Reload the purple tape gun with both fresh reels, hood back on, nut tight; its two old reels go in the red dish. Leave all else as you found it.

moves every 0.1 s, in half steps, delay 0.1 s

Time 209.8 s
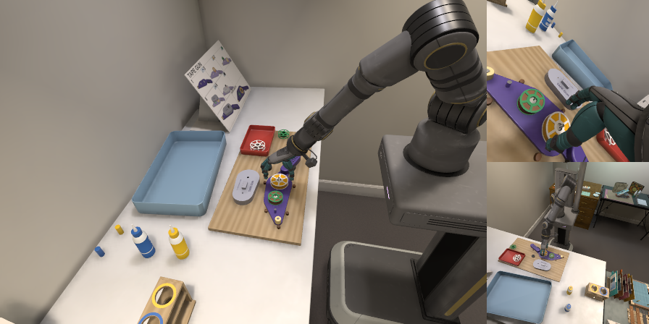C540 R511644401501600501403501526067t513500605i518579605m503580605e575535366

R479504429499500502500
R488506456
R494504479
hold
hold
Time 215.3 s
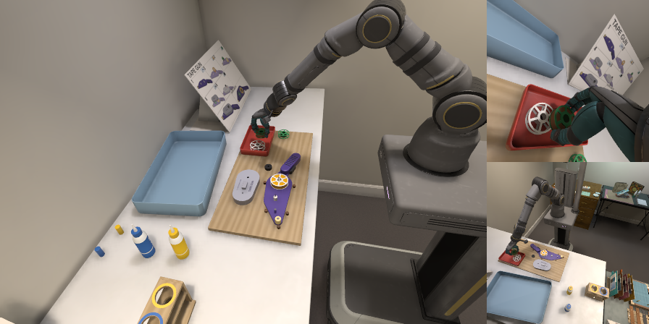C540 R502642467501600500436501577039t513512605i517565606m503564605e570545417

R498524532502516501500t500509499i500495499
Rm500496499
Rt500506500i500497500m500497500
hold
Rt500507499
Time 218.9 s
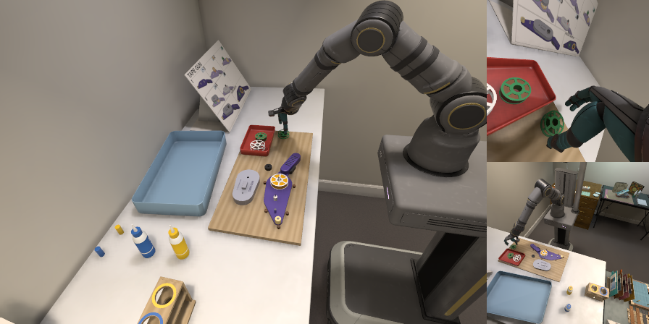C540 R526646476500600500492500600061t513503604i518576606m503576605e566543408

hold
R497508505t500503500i500499500m500497500
R498518508i500501500m500499500
R500530509t500507500i500497500m500498500
R500538504t500501500
R499542502t500504500i500499500m500498500
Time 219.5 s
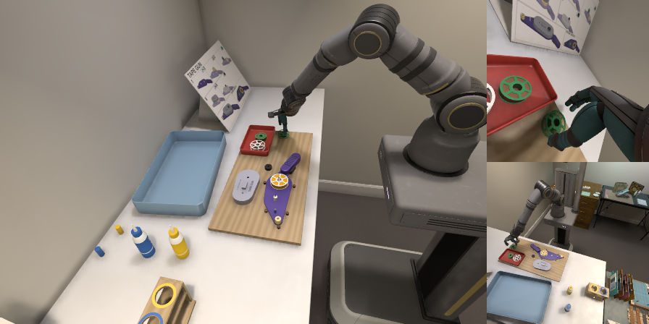C540 R525649477500600500492500600054t513507605i518575606m503574605e564547409

R499538502t500498500i500499500m500499500
R501526503
hold
R500504500
Rm500501500
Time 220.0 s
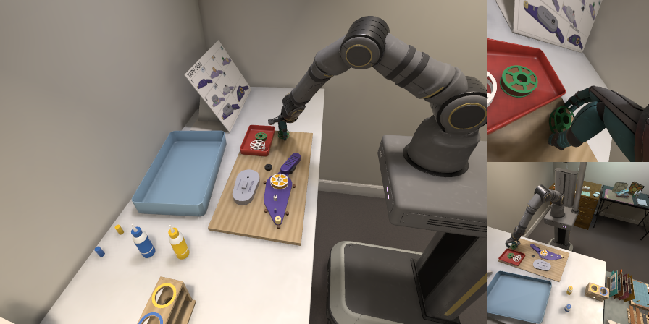C540 R525655477500600500492500600054t513506605i518573606m503573605e561550408

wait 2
Rt500505500i500496500m500495500
Ri500491500
hold
Rt500505500i500496500m500495500
R501504498498500499500t500504500i500496500
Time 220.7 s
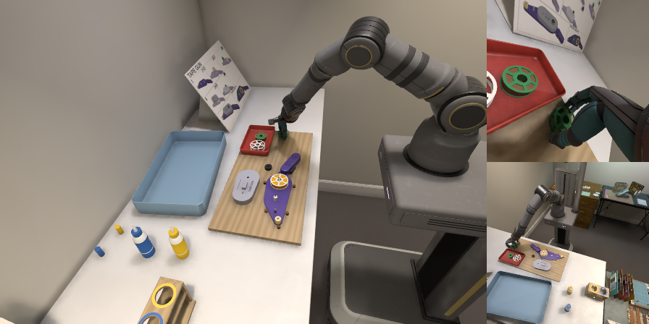C540 R525655477500600501492499600046t513509605i518568606m503568605e561550408

Rt500504500
hold
Rt500507499i500493499m500498500
Rt500508499
Ri500493499m500497499
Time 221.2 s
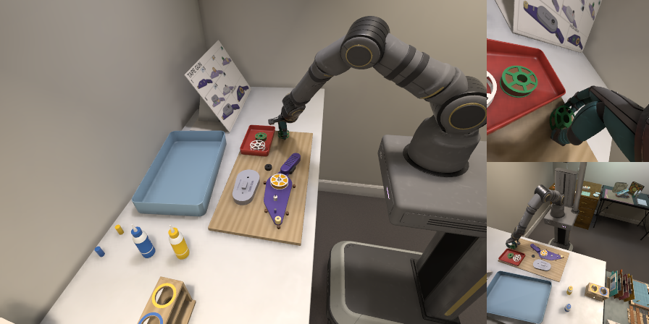C540 R525655477500600500492500600037t513515604i518566605m503564605e561550408

Rt500506500i500495500m500496500
Rt500503500i500497500m500497500
Rt500502500i500498500
Rt500501500i500499500
R500500500t500500499m500498500
R500476500t500499500i499500500m500499500
R499450497500496500500
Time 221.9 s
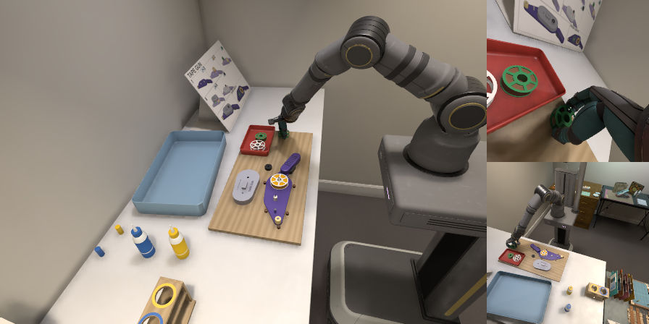C540 R525654477500600500492500600035t513515604i518563605m503563605e562550409

R498432490500488500500
R496434476500478500500
R490450444500470500500i501500500
R481466411498466499500e523454449
R475482383498464499500e514462431
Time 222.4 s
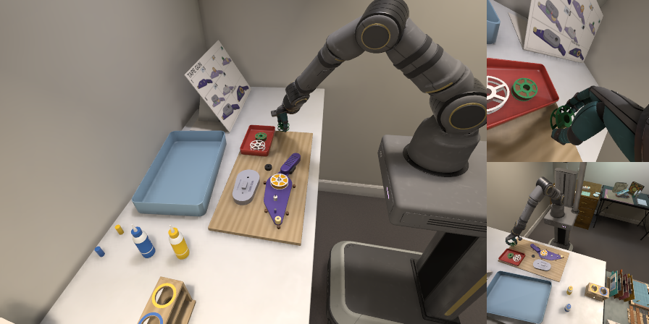C540 R524642469500600500476500597036t513514604i518563605m503563605e568539403

R472492370498462499500e508472419
R472498366500460500500e505482409
R473500364500458500500e505490400
R473500364500458500500e509496395
R473502364498458499500e512504394
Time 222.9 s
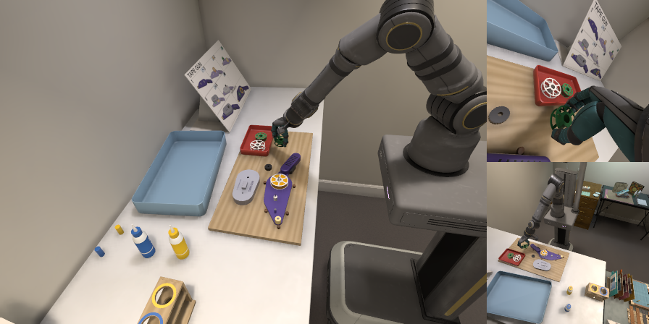C540 R518641440500600501449499586036t513514604i518564605m503563605e570535383

R473502364498460499500
R473500364498460499500
R473500364500460500500
R472500366500460500500
R473502369500460500500
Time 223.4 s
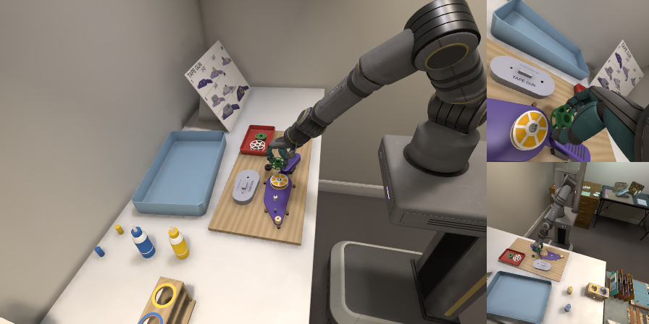C540 R512641411500600500426500567036t513514604i518564605m503563605e575536363

R474506376497464501500
R481516399498466499500e517528437
R486522429498470499500e509544431
R492518462500478500500e504540446
R495510484
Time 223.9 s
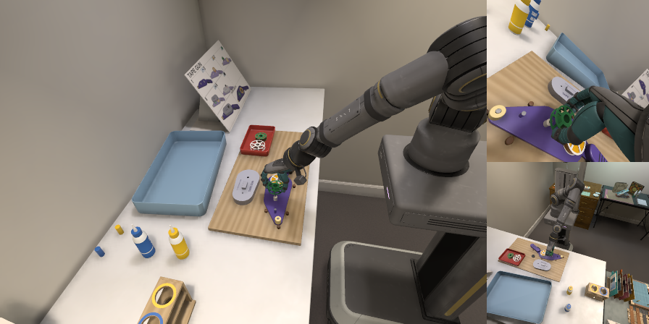C540 R508644391501600500412500547036t513514604i518564605m503563605e579542351

hold
R499500502
hold
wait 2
R502508501
R502516501501500503500
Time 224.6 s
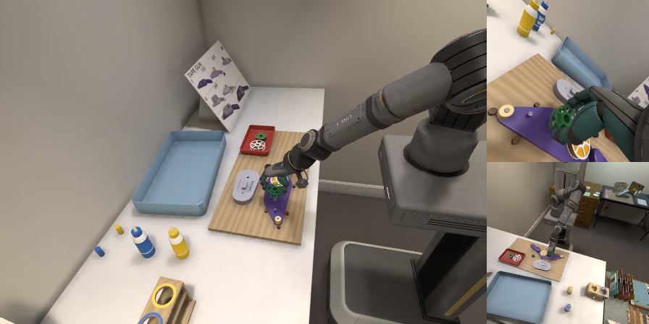C540 R508645390500600500411500546036t513514604i518564605m503563605e579543349

R502522501
R501526503
R499528502
R499530502
R499524502
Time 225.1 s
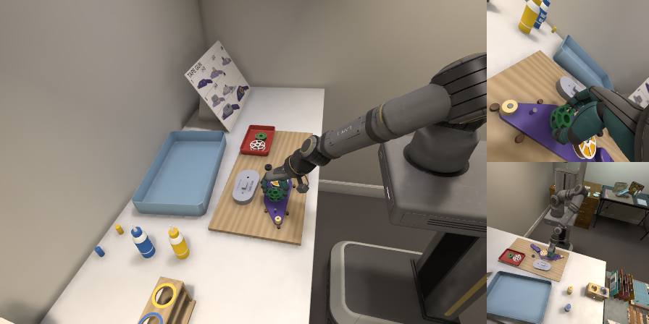C540 R508650390499600501411499546036t513514604i518564605m503563605e577551344

R501518503
R501510503
hold
hold
hold
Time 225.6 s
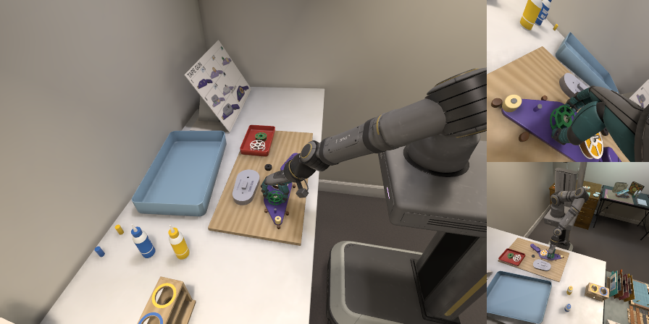C540 R508653390499600501411499546036t513514604i518564605m503563605e577554342

hold
R499502502500498500500
Rt500499500i500501500m500501500
Rt500498500i500502500m500502500
Rt500497500i500503500m500503500
R499498502t500496500i500504500m500504500
R500480500t500490500i500508500m500508500
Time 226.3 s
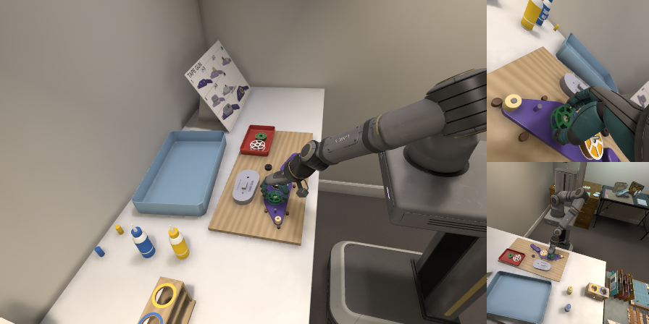C540 R508653390499600501411499545040t513513604i518567605m503566605e577554343

R499460502t500489500m500507500e514460516
R492448507500496500500t500494500
R481450515500490500500t500499500
R455464529500486500500
R430476543498482499500
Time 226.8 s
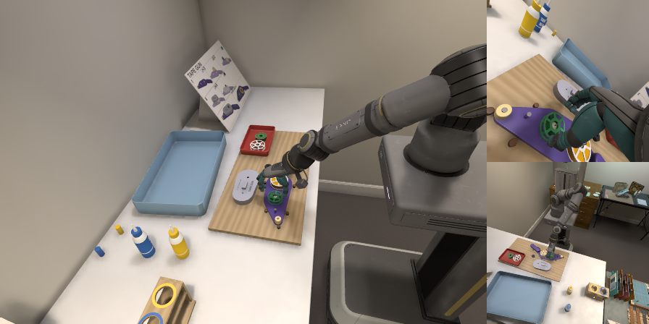C540 R505644392499600501409499541055t513505604i518573605m503573605e577546349

R410488556498482499500t500501500e436510567
R406494561498482499500e432528560
R417500555498482499500
R434504543498484499500
R460504527
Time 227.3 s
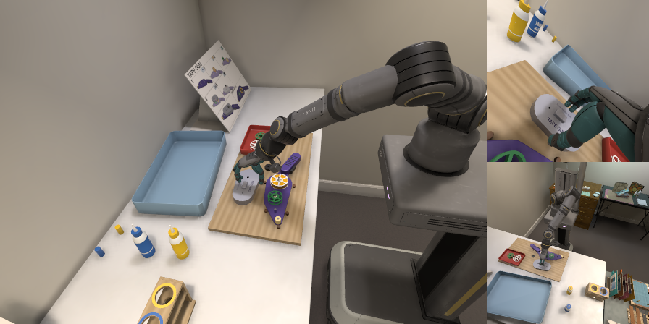C540 R487643403500600500404500528055t513505604i518573605m503573605e564550361

hold
hold
hold
hold
R499506502t500506500i500494500m500494500
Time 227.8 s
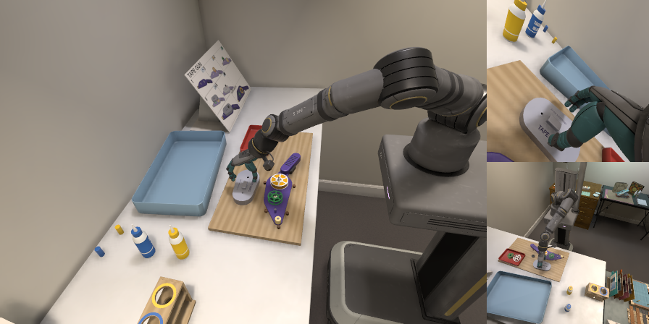C540 R485644404500600499404500526054t513506604i518573605m503572605e562552363

R499516502t500512500i500489500m500489500
R501530503t500512500i500488500m500488500
R501538503t500511500i500488500m500488500
R502530501t500508500i500495500m500495500
Rt500503500i500495500m500496500
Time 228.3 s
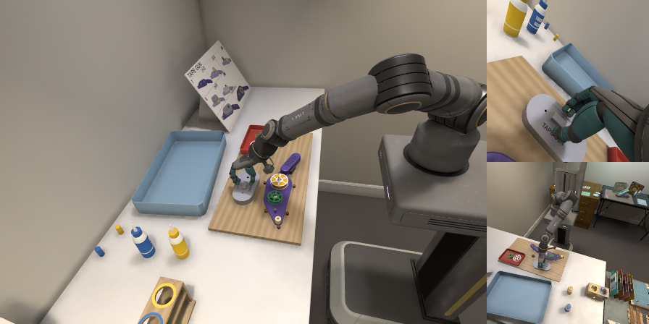C540 R485649404500600499404500527025t513520604i518558605m503557605e560555363

Rt500503500
Rt500502499i500496499m501498499
Rt500507498i499494498m501497499
Rt500501500i499500500m501500500
Rt500502501i500498501m500496501
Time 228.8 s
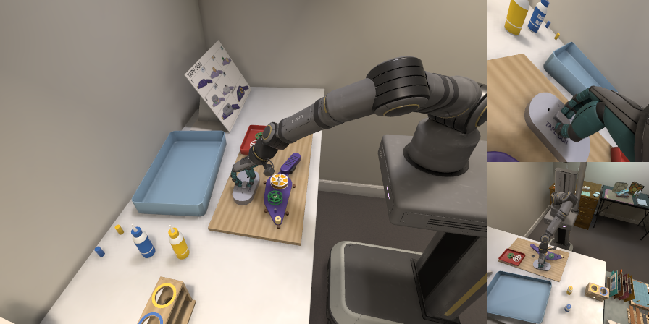C540 R485650404500600499404500527015t513525603i517553604m504555605e560555363

Rt500501501
Rt500503500i500496500m499495500
Rt500504500i500495500m500495500
Rt500501500i500497500m500498500
Rt500505499i500497499m500499499
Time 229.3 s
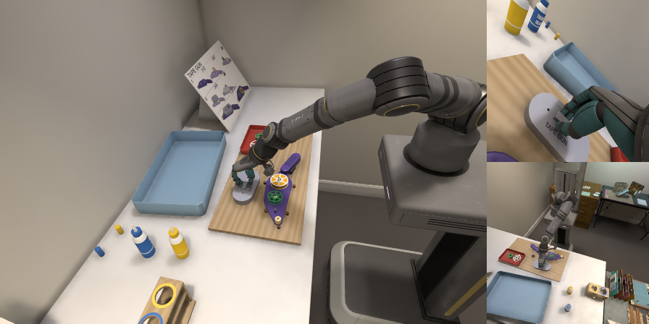C540 R485650404500600499404500526011t513526605i518550605m503550605e560555363

Rt501511496i500495497m500498498
Rt501514495i499493497m500496498
hold
Ri499492497m500495498
Ri500491497
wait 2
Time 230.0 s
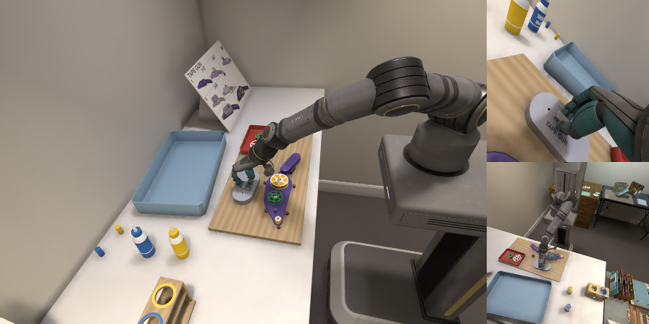C540 R485650404500600499404500527009t513528604i518550605m503550605e560555363

R499476502
R502452501e517472497
R506438501
R518442495
R545458491
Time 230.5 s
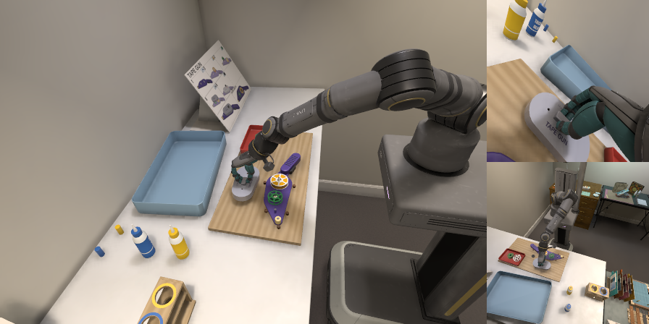C540 R485643404500600499404500526009t513528604i518549605m503550605e564550362

R576476482
R601488476e560448474
R612498472e562458464
R598508477501500498500
R573516482
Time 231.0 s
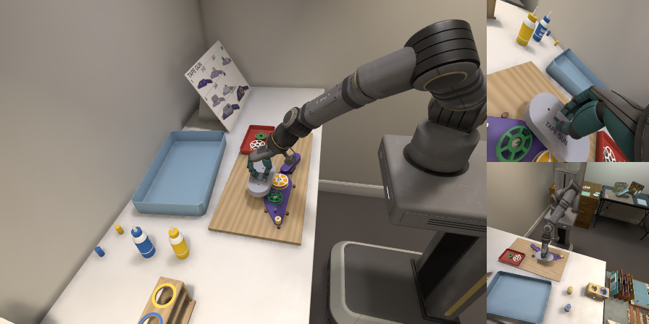C540 R502638399499600499404500527009t513528604i518549605m503550605e575540357

R542514492
hold
hold
hold
hold
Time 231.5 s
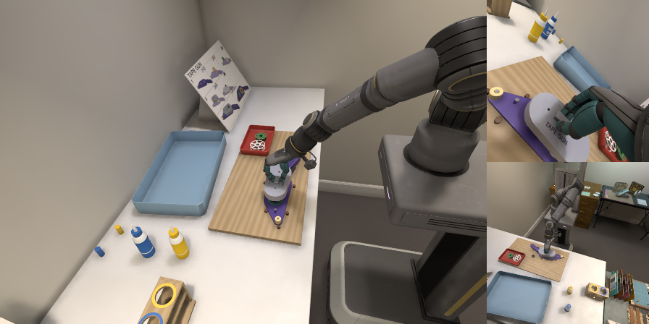C540 R510640397500600500404500527009t513528604i518549605m503550605e577540354

R500508500
R500516500501500503500
R500526500
R499530502
R501528503
R501522503
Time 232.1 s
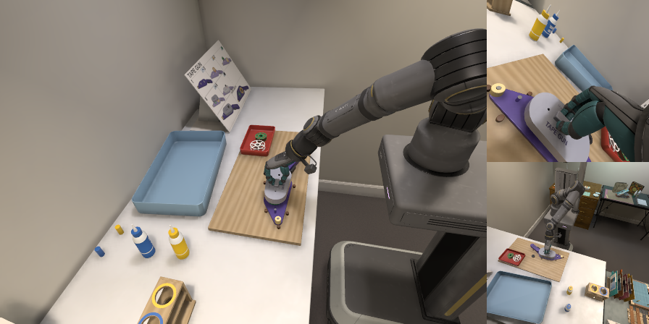C540 R510645397499600500404499527009t513528604i518549605m503550605e575545351

R501516503
R499514502
hold
hold
hold
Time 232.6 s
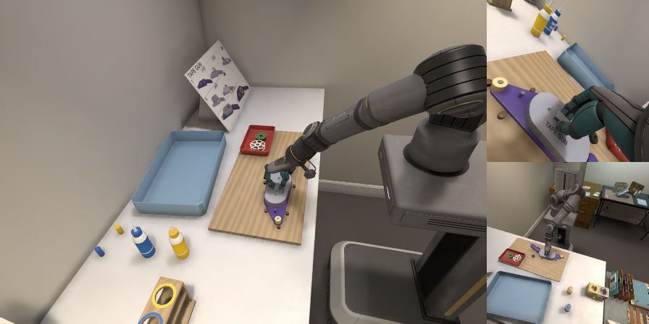C540 R510648397499600500404499527009t513528604i518549605m503550605e573548350

Rt501509497i500494498m500497499
R502502501500498500500t500503499i500498499m500499499
Rt500499500i500501500m500501500
Rt500499500i500501500m500501500
Rt500498500i500502500m500502500
R499498502t500497500i500502500m500503500
R499484506t500493500i500507500m500507500e507490504
R497468514500496500500t500486500i500514500m500512500
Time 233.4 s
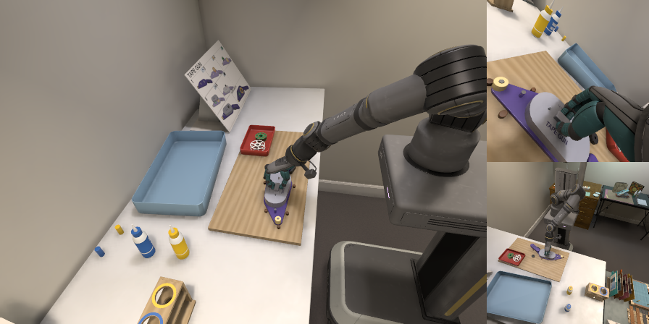C540 R510648397499600500403499526015t513525604i518552605m503553605e574547350

R496466540500466500500t500489500m500511500
R492474567500432500500t500494500i500507500
R489486590500400500500e415534592
R489494599500384500500e405554616
R492498603499374497500e409570636
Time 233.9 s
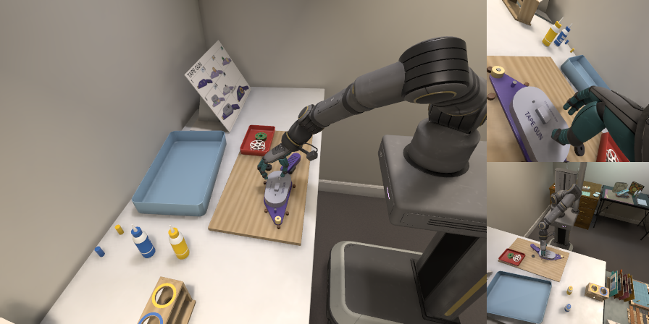C540 R508642409499600501401499485039t512514604i518565605m503565605e563550364

R494504602499372497500e424578645
R498512590499378497500e443584639
R500520572496392498500e463582620
R501518543498428499500
R501512521498464499500
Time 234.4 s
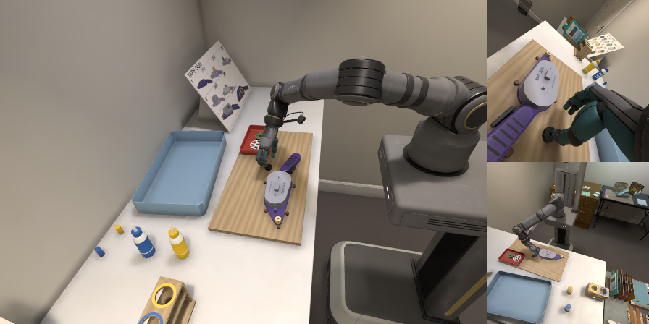C540 R506644427500600500449500414039t512514604i518565605m503565605e551566390

R502504505
hold
hold
hold
R496506503t500501500
R495516502t501505500i500497500m500498500
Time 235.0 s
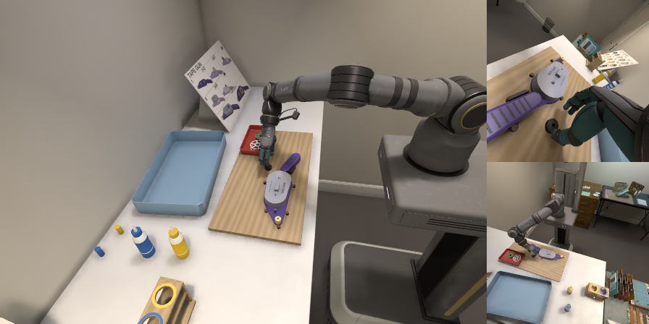C540 R507646428500600500457500410039t512514604i518565605m503565605e551567392

R495530502t500502500i500498500
R497540501t500503500
R497542501t500507499i500495499m500497499
R500540500t500501500i500499500m501500500
R502526501t500498501m500500501
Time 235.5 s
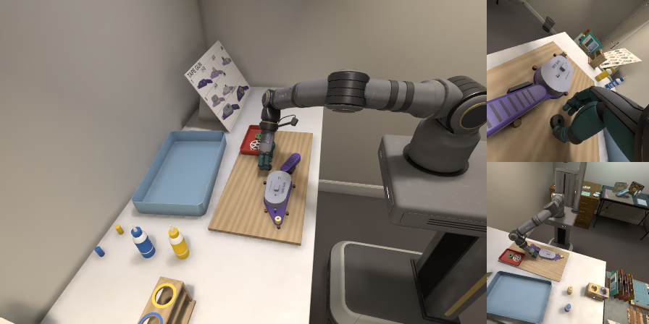C540 R506653429500600500457500410029t513520603i518561605m503562605e550572394

R502514501m500500501
hold
Rt500499500
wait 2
Rt500505500i500496500m500495500
hold
Rt500505500i500496500m500495500
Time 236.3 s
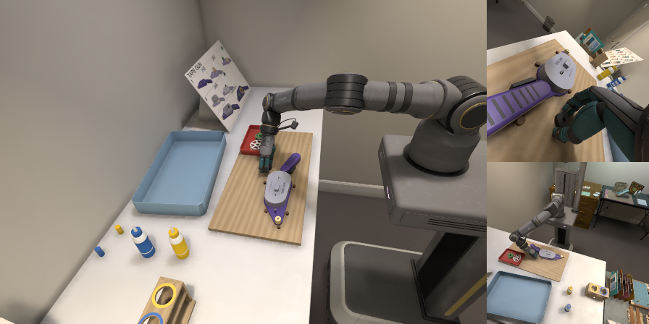C540 R506655429500600500457500410030t513518605i518560605m503561605e550573394

Rt500501500i499500500m500499500
Rt501509498i500495499m500497499
Rt501517495i500490497m500495498
Rt502521494i500488497m500494498
Rt501514496i499490498m500496499
